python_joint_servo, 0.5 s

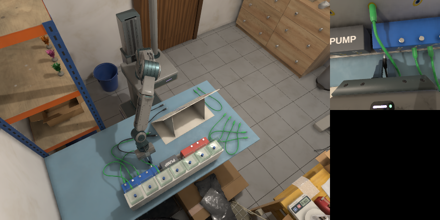R joints 19 52 -19 91 69 29 -87, 644 -300 45, 47 0 -88, -1 -100 0, 11. Torso joints 510. Base. Camera 1020 -444 1266, -45 29 -84, 52 85 2
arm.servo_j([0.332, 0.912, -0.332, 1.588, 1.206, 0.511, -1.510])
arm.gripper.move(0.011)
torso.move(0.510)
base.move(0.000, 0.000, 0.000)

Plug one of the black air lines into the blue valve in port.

arm.servo_j([0.312, 0.942, -0.349, 1.527, 1.173, 0.534, -1.452])
arm.gripper.move(0.000)
